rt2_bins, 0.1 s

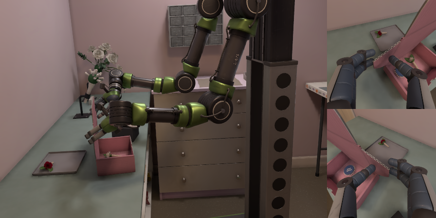R 646 -147 179, 65 50 -58, 60 -80 0, 27, tips 0 -22 145, 12 22 146, -12 23 146. L 645 151 181, 65 -50 -58, -61 -79 0, 29, tips 0 24 145, 12 -22 147, -12 -22 147. Base. Camera 552 1369 614, -14 -95 -27, -99 15 -5

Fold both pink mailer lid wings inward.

0 126 129 128 128 127 114 207 128 129 127 128 127 128 128 127 128 126 127 128 128 127 143 206 128 128 128 128 128 128 128 128 128 128 128 128
